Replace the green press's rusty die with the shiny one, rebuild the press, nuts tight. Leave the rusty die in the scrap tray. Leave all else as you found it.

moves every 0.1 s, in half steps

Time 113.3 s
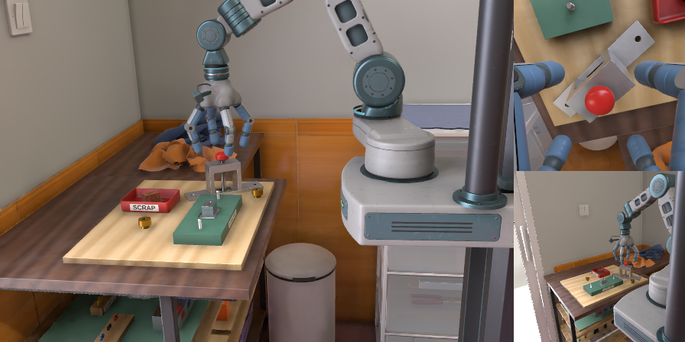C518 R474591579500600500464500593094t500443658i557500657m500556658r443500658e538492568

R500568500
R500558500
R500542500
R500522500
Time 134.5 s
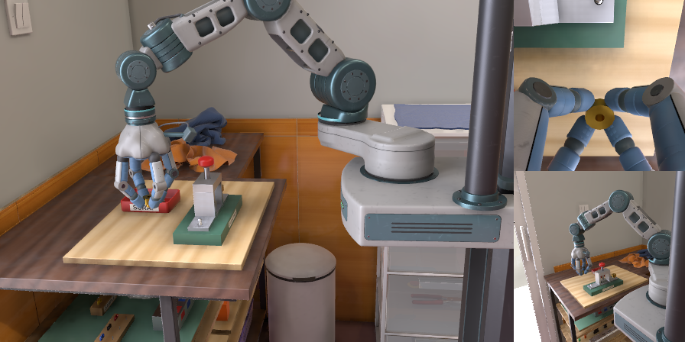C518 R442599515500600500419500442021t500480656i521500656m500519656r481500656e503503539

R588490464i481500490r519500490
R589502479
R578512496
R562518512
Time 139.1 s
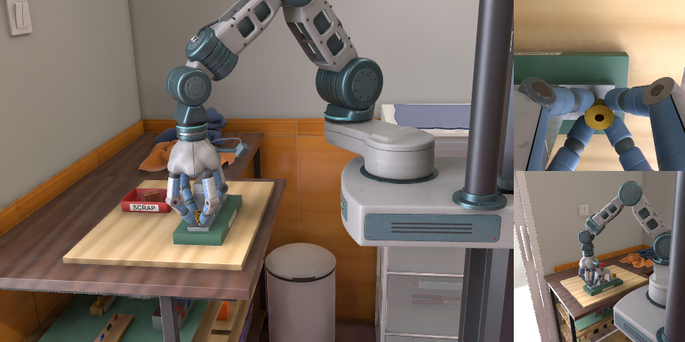C518 R466608512500600500419500442020t500480656i520500656m500519656r481500656e515498540

Ri481499489r519499489
Ri481499489r519499489
Ri481499489r519499489
Rt500508497i485499493m500485493r515499493
Rt500503499i495500498m500495498r505500498
Rt500499500i501500500m500501500r499500500
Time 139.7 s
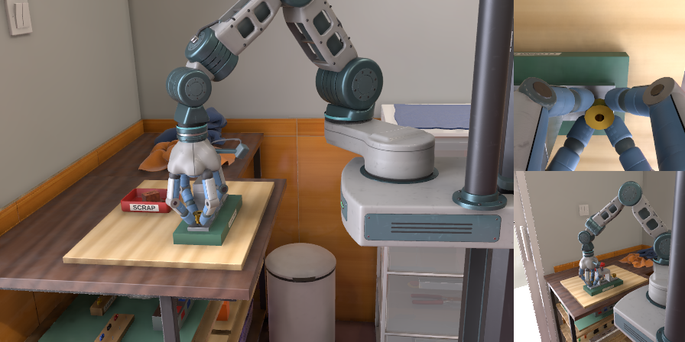C518 R466608512500600500419500442022t500479656i521500656m500520657r480500657e515498540

Rt500497500i503500500m500503500r497500500
Rt500495500i505500500m500504500r495500500
Rt500492500i508500500m500508500r491500500
Rt500494501i506500501m500509500
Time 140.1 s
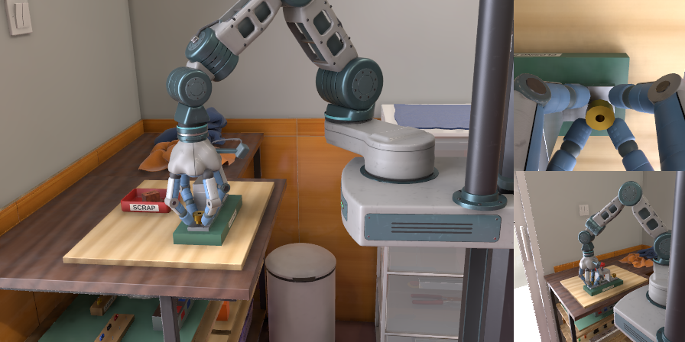C518 R466608512500600500419500442035t500473656i527500656m500526657r474500657e515498540

Rt500496501i504500501m500506501
R500498500i502500501r498500501
R500484500t500499500
R500470500
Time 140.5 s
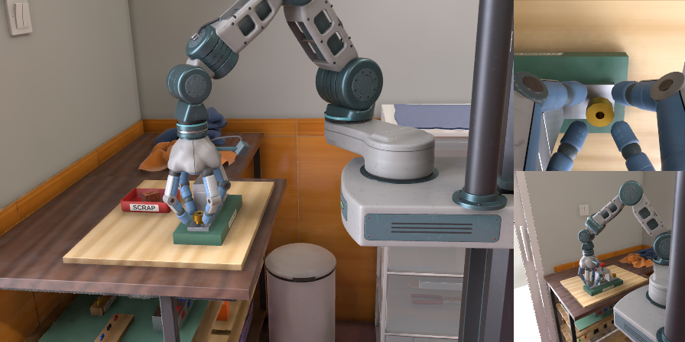C518 R466606512500600500419500442042t500470657i530500657m500531658r470500657e516497540

R498462499
R498464499
R500478500
R500492500
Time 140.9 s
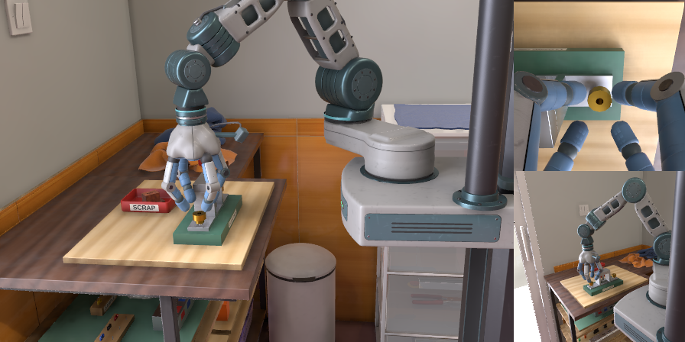C518 R466600512500600500419500442042t500470657i530500657m500531658r470500658e518495541

hold
hold
hold
Rt500503503i499500502m500499502r501500502
Rt500528500i499500507m500498506r502500507
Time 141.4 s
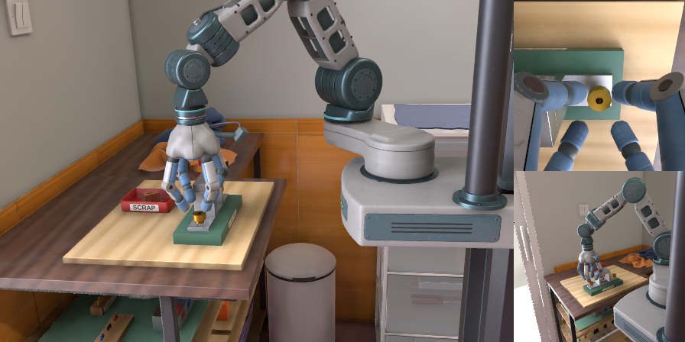C518 R466600512500600500419500442040t500472659i530500658m500530659r470500659e518495541

Rt500549490i496500509m500496509r498500510
Rt500554480i500500508m500499508r505500507
Rt500534484i496500504m500495504
Ri496500501r505500501
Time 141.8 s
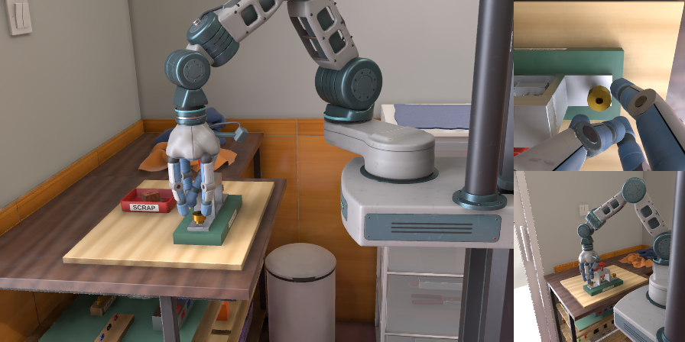C518 R466600512500600500419500442000t500522648i528500668m500533669r473500667e518495541

Rt500506496i495500500m500497500r504500500
Rt500504497i496500498m500490497r504500497
Rt500496502i494500488m500487487r511500486
Rt500487506i493500471m500487469r505500470
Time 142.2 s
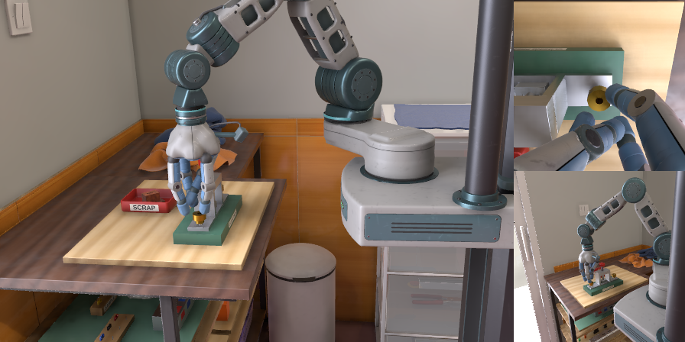C518 R466600512500600500419500442000t500521648i520500662m500529665r482500661e518495541

Rt500482508i499500462m500488459r503500462
Rt500483508i503500468m500492464r496500472
Rt500489505i504500481m500494478
Rt500492503m500501490r496500495
